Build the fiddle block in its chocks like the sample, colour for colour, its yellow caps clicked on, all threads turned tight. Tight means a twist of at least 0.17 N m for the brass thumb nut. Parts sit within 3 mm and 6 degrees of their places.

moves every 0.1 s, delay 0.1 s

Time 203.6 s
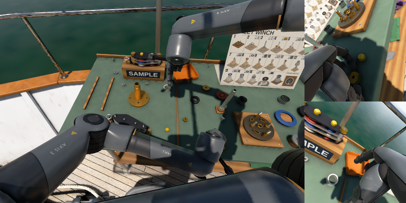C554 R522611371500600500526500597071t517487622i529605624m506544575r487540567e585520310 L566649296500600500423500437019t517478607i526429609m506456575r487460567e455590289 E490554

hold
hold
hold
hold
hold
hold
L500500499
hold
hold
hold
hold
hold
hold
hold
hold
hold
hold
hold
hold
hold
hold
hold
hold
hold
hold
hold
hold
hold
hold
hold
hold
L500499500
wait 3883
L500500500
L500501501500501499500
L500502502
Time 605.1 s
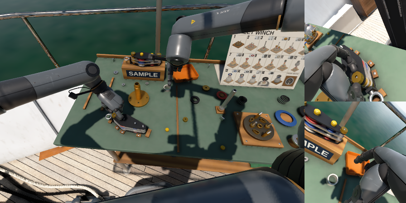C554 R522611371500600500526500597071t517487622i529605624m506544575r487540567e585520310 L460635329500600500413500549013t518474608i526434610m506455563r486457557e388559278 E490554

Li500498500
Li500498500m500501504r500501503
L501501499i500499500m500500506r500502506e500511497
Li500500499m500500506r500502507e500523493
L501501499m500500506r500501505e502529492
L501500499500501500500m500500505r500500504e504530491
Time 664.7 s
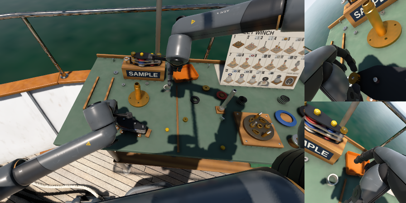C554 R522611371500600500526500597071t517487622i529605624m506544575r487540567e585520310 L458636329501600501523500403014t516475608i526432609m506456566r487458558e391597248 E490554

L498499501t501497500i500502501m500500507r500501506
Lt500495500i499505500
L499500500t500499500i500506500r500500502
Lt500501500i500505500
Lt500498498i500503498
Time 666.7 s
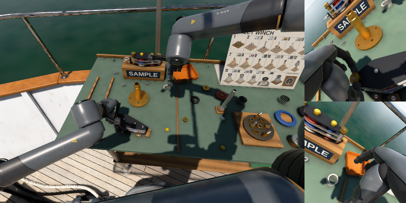C554 R522611371500600500526500597071t517487622i529605624m506544575r487540567e585520311 L457635329501600501490501400008t518471608i525438609m506455564r487458557e384589246 E490554

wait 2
Lt500490496i499510495
Lt499500500i500501500
Lt500501500i500499500
Lt500502500i500498500
Lt500502500i500498500
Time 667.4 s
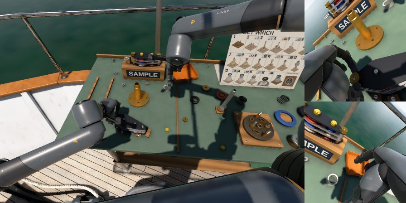C554 R522611371500600500526500597071t517487622i529605624m506544575r487540567e584520311 L457635329501600501490501400011t518473608i525436610m506455564r487458557e384589246 E490554

Lt500503500i500497500
Lt500507500i501493500m500501504r500501504
Lt499505500m500500506r500501505
Lt499502500m500500506r500501505
Lm500500506r500501505
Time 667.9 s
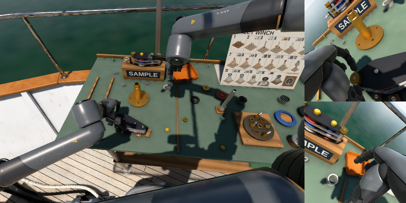C554 R522611371500600500526500597071t517487622i529605624m506544575r487540567e585520310 L457635329501600500490500401021t518480608i526429609m506456568r487459561e384589246 E490554

Lm500501505r500501505
hold
Lm500500502
hold
L500494500
L500485500
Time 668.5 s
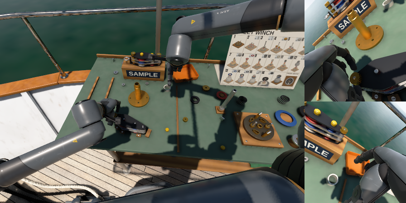C554 R522611371500600500526500597071t517487622i529605624m506544575r487540567e585520310 L457635329501600500490500401020t517479608i526429609m506456575r487460566e384589246 E490554

L505478500
L514476501
L527482501500499500500
L543493501e525516530
L553501501500499500500e534519535
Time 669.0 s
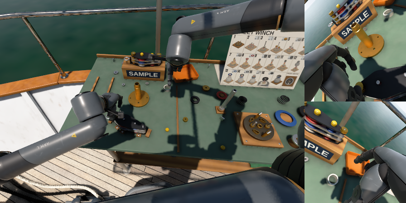C554 R522611371500600500526500597071t517487622i529605624m506544575r487540567e585520311 L463626330501600501490501400020t517479608i526429609m506456575r487460566e387590252 E490554

L555502501500498501500e539519535
L555501501e542516534
L555501501501499500500e544513531
L553504501501498500500e544510526
L553507500e546508522
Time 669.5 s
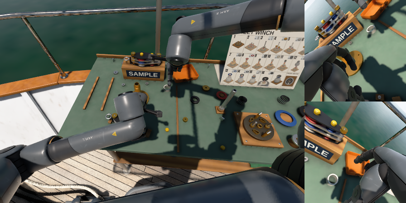C554 R522611371500600500526500597071t517487622i529605624m506544575r487540567e585520310 L492626330500600500493500400020t517479608i526429609m506456575r487460566e407599270 E490554

L553509501500499500500e546506519
L553512501500499500500e546504515
L552514501501498499500e546501512
L551515501
L548516501501499500500
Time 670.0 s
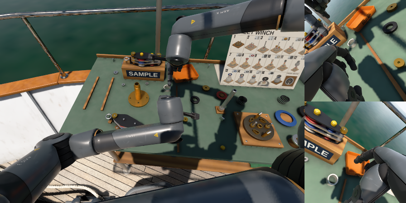C554 R522611371500600500526500597071t517487622i529605624m506544575r487540567e584520310 L523632330500600500497500400020t517479608i526429609m506456575r487460566e437601281 E490554

L544518501e541496505
L534519502501499499500e528490508
L519519502e514488510
L507515502e504491507
Le500497503
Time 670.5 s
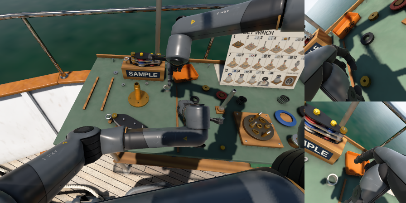C554 R522611371500600500526500597071t517487622i529605624m506544575r487540567e584520310 L541641330500600500498500400020t517479608i526429609m506456575r487460566e450598284 E490554

hold
hold
hold
L500501500
L499503500500499500500e500496504
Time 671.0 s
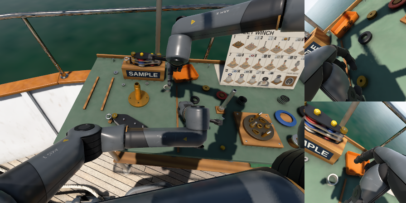C554 R522611371500600500526500597071t517487622i529605624m506544575r487540567e584520311 L541643330500600500498500400020t517479608i526429609m506456575r487460566e451597285 E490554

L499504500e500494506
L500505501e500494506
L501504501e500496504
L500505500e501498501
L500504500e501498501
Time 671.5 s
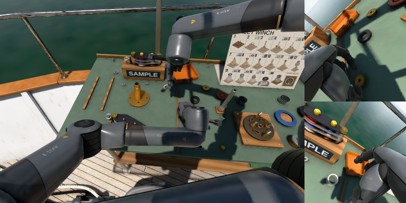C554 R522611371500600500526500597071t517487622i529605624m506544575r487540567e585520310 L542645331500600500499500400020t517479608i526429609m506456575r487460566e451594287 E490554

L500504500e501497502
L500504501500499500500e500495504
L499505501e500494505
L499505500e500496504
L500504500
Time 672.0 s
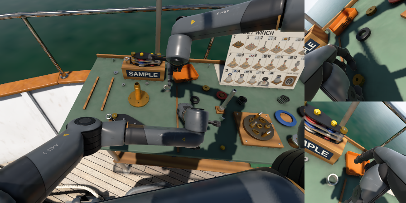C554 R522611371500600500526500597071t517487622i529605624m506544575r487540567e585520311 L542648331500600500499500400020t517479608i526429609m506456575r487460566e451592288 E490554

L500504500
L500505500
hold
hold
L500501499
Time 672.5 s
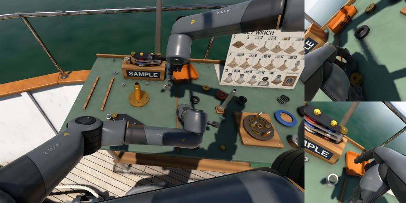C554 R522611371500600500526500597071t517487622i529605624m506544575r487540567e585520310 L542650331500600500499500400020t517479608i526429609m506456575r487460566e451592288 E490554

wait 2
L500500499i500501500
L501499498t500497500i500503500
Lt500495500i500505500
Li500505500
Li500505500
Lt500498500i500505500
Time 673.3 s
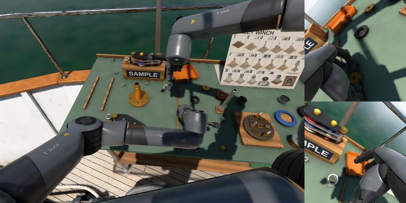C554 R522611371500600500526500597071t517487622i529605624m506544575r487540567e585520310 L542650330500600500499500400014t517475608i526433609m506456575r487460566e451593288 E490554

Lt500498500i500505500
Lt500497500i500501500
Lt500500499i500502499
Lt501498498i500504497m500500497r500499498
Lt501497498i500505497r500500497
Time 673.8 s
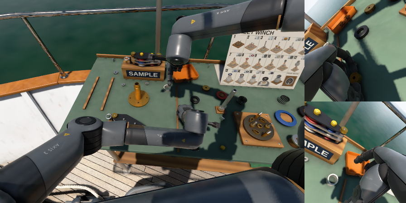C554 R522611371500600500526500597071t517487622i529605624m506544575r487540567e585520310 L542650330500600500499500400010t517473608i525437610m506456575r487460566e451592288 E490554

L500499500m500500497r500500497
L500492500t500495498i499506498m500500497r500500497
L499484499t500496499m500500497r500500497
L494475498500499500500m500500497r500500497
L487469495500496500500
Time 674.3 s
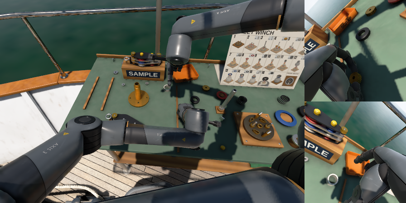C554 R522611371500600500526500597071t517487622i529605624m506544575r487540567e585520310 L542647330500600500499500400008t517472607i525438609m506456570r487460562e450592289 E490554

L474471491500492500500m500500497r500499497e479498503
L462476487500489500500e472502499
L456482485500488500500m500500497r500499498e468506495
L454485485500487500500e468507492
L453487485499486501500m500499498r500499499e469507489
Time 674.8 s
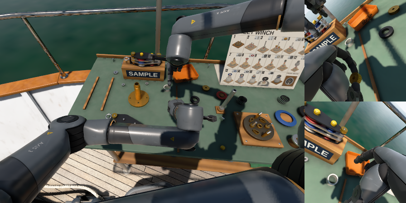C554 R522611371500600500526500597071t517487622i529605624m506544575r487540567e585520310 L526633325501600501514500401009t517472607i525438609m506456566r487459558e438592289 E490554

L453487484499486501500e470507487
L453489484500487501500e470507486
L453489485500487501500e468500489
L455490487500487501500e464476504
L460494489500488501500e465461513
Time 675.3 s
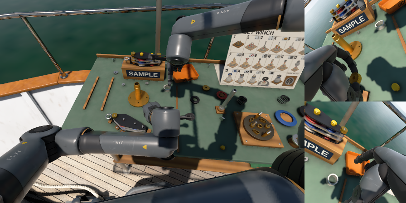C554 R522611371500600500526500597071t517487622i529605624m506544575r487540567e585520310 L501626318501600500537500407009t517472607i525438609m506455564r486458557e421595282 E490554

L473503493500491501500e477473508
L487511497e490492500
L497510499499499500500e497501498
Le499501499
hold
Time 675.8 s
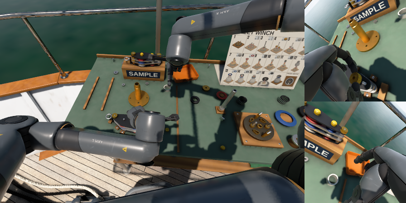C554 R522611371500600500526500597071t517487622i529605624m506544575r487540567e585520310 L490628314501600500548500412009t517472607i525438609m506455564r486458557e410585285 E490554

hold
L500501500t502495498i500507497
L501502499t502491497i499510495
L502504499500501501500t502491496i499511494
L502505499t502489496i499512494
L502505499500501500500
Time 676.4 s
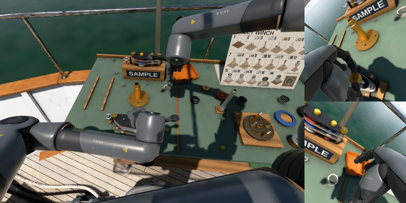C554 R522611371500600500526500597071t517487622i529605624m506544575r487540567e585520310 L490629314500600500547500412009t517472607i525438609m506455564r486458557e411586285 E490554

L502505498
L501505499500501500500
L499505500
L498505501
L499505500
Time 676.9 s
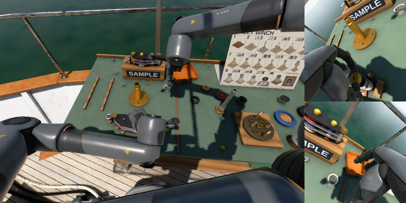C554 R522611371500600500526500597071t517487622i529605624m506544575r487540567e585520311 L490632314500600500546500411009t517472608i525438609m506455564r486458557e411586284 E490554

L500506500
L500500500
hold
hold
hold
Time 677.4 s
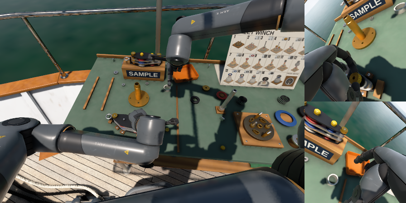C554 R522611371500600500526500597071t517487622i529605624m506544575r487540567e585520310 L490633314500600500546500411009t517472607i525438609m506455564r486458557e411587284 E490554

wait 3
L500500499
L500502499
L500504499
L500506499
L500506499
hold
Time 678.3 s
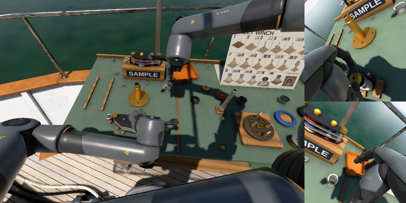C554 R522611371500600500526500597071t517487622i529605624m506544575r487540567e585520310 L490634314500600500547500412009t517472607i525438609m506455564r486458557e411587284 E490554

hold
L501500498500503500500
L501500499499512500500t503485494i499517490
L501500500499523500500t504481492i499520488
L501500500499536499500e470469498
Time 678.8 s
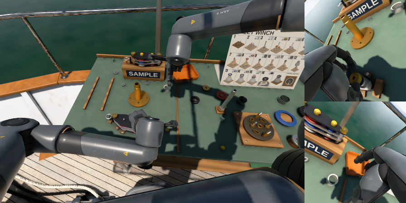C554 R522611371500600500526500597071t517487622i529605624m506544575r487540567e585520310 L490635314500600500540500408008t517472608i525438609m506455564r486458557e409586283 E490554

L501500500498545499500
L501500501498549500500
L501500500498550500500e470461489
L501500500498549500500
L502500500498549500500t503483492i499518489e486458498
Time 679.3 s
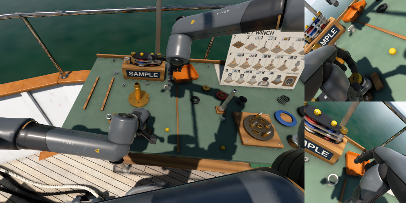C554 R522611371500600500526500597071t517487622i529605624m506544575r487540567e585520310 L491635315500600500462500407008t517472608i525438609m506455564r486458557e393567280 E490554

L502499499499550500500t503487495i499514492
Re500500500 L502498499499549499500t502491497i499510495e512442518
L502497500499540499500t501497499i500504498
L502496502500530500500t501500500i500499500
L502496502500516500500t500501500
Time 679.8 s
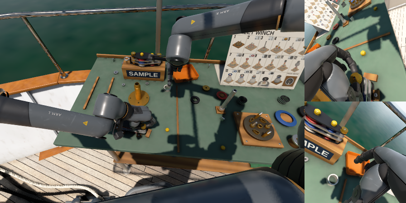C554 R522611371501600500526500597071t517487622i529605624m506544575r487540567e585520310 L492635313500600500405500470009t517472608i525438610m506455564r486458557e394541285 E490554

L501497501500505500500t500502500i500498500
Lt500503500i500498500
Lt500505501i501496500
Lt500502499i500495499m500501503r500501502
Lt500499499i500497499m500501507r500501505
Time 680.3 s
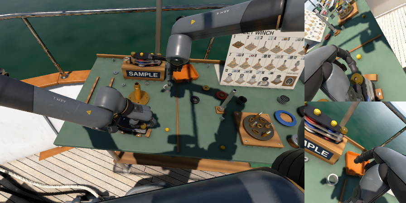C554 R522611371500600500526500597071t517487622i529605624m506544575r487540567e585520311 L492635314500600500401500484015t517476609i526435610m506455564r486458557e400532289 E490554

Lm500501507r500502506
L499500499500501500500m500500506r500501506
L499500498500500500500m500500504r500501505
L499501497500491500500m500500503r500500503
L499502497500478501500
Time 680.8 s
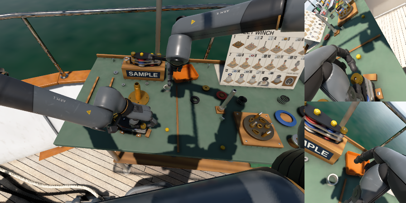C554 R522611371500600500526500597071t517487622i529605624m506544575r487540567e585520310 L492635313500600500401500484015t517475608i526432609m506456573r487460565e400532289 E490554

L497503498500464501500m500500501
L497502500501454500500e480562476
L499502500502451500500
L501501500502450500500
L501500501502449500500e519542505
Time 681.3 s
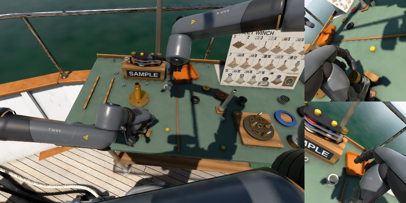C554 R522611371500600500526500597071t517487622i529605624m506544575r487540567e585520311 L492635314500600499432499427015t517475608i526432609m506456575r487460566e389560279 E490554

L501500500502449500500
L500500499502450500500t500497499i500503499e535539512
L500500498502452501500t500498500i500502500
L501499499502460501500t500496500i500505500
L501500498501472501500t500497500e527522503
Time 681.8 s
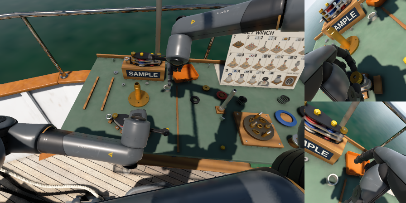C554 R522611371500600500526500597071t517487622i529605624m506544575r487540567e585520310 L490635314501600500519500402012t517474607i526434608m506456575r487460566e403582282 E490554

L501500499500494501500t500502500i500505500
L501500500499516501500t501498499i500503499
L501501500499534500500t501490496i499510495m500500498r500500498e473471500
L501501500499544500500t502486494i499512493m500500497r500500497
L501500499499547500500t501490496i499509495m500500497r500500497
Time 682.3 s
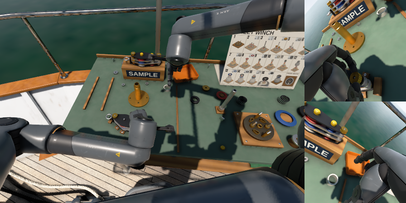C554 R522611371500600500526500597071t517487622i529605624m506544575r487540567e585520310 L491635314500600500518500402008t517472607i525437609m506456574r487460566e403581282 E490554

L501500499498548500500t502489496i499511494m500500497r500500497e469463489
L501500499498548500500t502487495i499513493m500500497r500500497
L501500499498548499500t503486494i499514492m500500497r500500497e483459496
L501499498498549499500t503484493i499517491m500500497r500500497
L501498498499547500500t502488495i499512494
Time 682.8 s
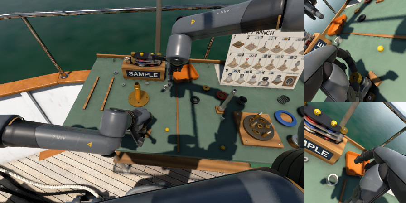C554 R522611371500600500526500597071t517487622i529605624m506544575r487540567e585520310 L492635314499600500435500424008t517471607i525437608m506456569r487460561e389561278 E490554

Re500499500 L501498499499539499500t501496498i500505498m500500501r500500501e515448519
L501497499499527499500t500501500i500500499m500500502
L500498499500505500500t500502500i500499500
L500500499500484501500t500502500i500498500
L498502498500467501500t500503500i500497500
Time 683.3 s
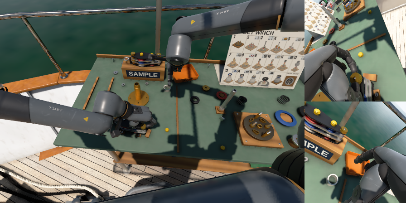C554 R522611371500600500526500597071t517487622i529605624m506544575r487540567e584520310 L492635313500600500405500470009t516472607i526436609m506456569r487460560e392542284 E490554

L498502499501457500500t501503500
L499501501502452500500t501501500i500498500m500500501r500500502e500549489
L500500502502451500500i500499500
L500500501502451500500m500500501r500500501e521540506
L500500500502451500500m500500505r500500505
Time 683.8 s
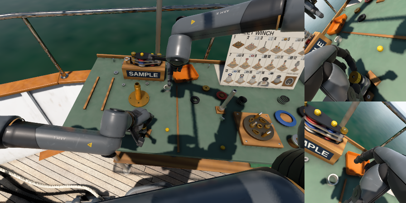C554 R522611371500600500526500597071t517487622i529605624m506544575r487540567e585520311 L491635314500600499451499413014t517475607i526433609m506456570r487460562e391567278 E490554

L500499500502451501500i500501500e535539511
L499499500502453501500t501498500i500503500
L500499499502460501500i500501500e535531506
L500500499502471501500t501495499i500504499m500500499r500500499
L500500500501493501500t501490497i499509496m500500497r500500497
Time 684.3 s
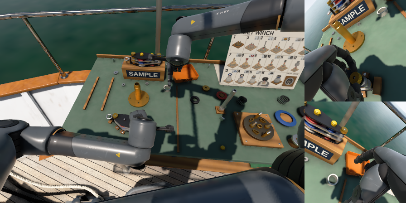C554 R522611371500600500526500597071t517487622i529605624m506544575r487540567e584520311 L491635314501600499532499405012t517473607i526434609m506456575r487460567e407586282 E490554

L500500501500516501500t502484494i499514493
L499500501499533500500t502485494m500500497r500500497e471471499
L500500501498543500500t502484494i499514493m500500497r500500497
L500500501498547500500t503483492i499516491m500500497r500500497
L500500500499548500500t503482492i499517491m500500497r500500497e468461490
